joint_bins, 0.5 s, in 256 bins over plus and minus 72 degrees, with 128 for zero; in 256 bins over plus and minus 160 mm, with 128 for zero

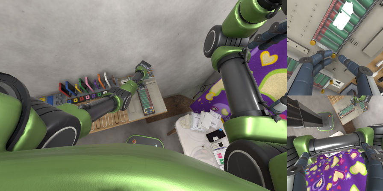R joints -3 76 130 -2 114 2, 272 -207 1622, 0 0 -100, 100 0 0, 126, tips 0 -75 146, 12 74 147, -12 74 147. L joints -14 30 44 -15 -111 -22, 548 133 912, 0 0 -100, -82 58 0, 15, tips 0 17 146, 12 -15 147, -12 -15 147. Torso joints 832. Base. Head 10 66. Camera 95 9 1814, 40 7 -91, 17 -99 0

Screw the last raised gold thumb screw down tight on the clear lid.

128 128 128 128 128 128 255 128 128 128 128 128 128 128 128 128 140 120 142 189 138 223 31 128 128 128 128 128 128 128 128 128 128 128 128 128 128 128
